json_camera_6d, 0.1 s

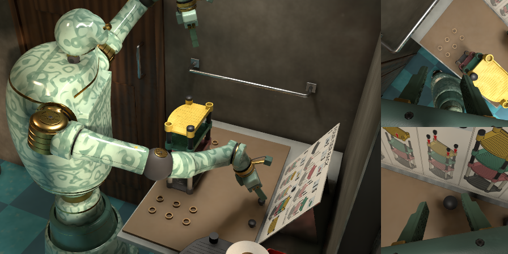R 247 224 1476, 50 66 56, 13 58 -80, 52. L 15 -315 1526, 20 79 58, 8 58 -81, 52. Base. Camera 1114, 2 -81 -59
{"right": {"position": [0.247, 0.224, 1.476], "rotation": [0.858, -0.471, -0.205, 0.129, 0.585, -0.801], "gripper": 0.052}, "left": {"position": [0.015, -0.315, 1.526], "rotation": [0.977, -0.208, -0.055, 0.077, 0.578, -0.812], "gripper": 0.052}, "base": [0.000, 0.000, 0.000]}

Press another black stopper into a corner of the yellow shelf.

{"right": {"position": [0.249, 0.233, 1.482], "rotation": [0.853, -0.478, -0.209, 0.131, 0.584, -0.801], "gripper": 0.052}, "left": {"position": [0.015, -0.319, 1.526], "rotation": [0.976, -0.210, -0.055, 0.080, 0.581, -0.810], "gripper": 0.052}, "base": [0.000, 0.000, 0.000]}
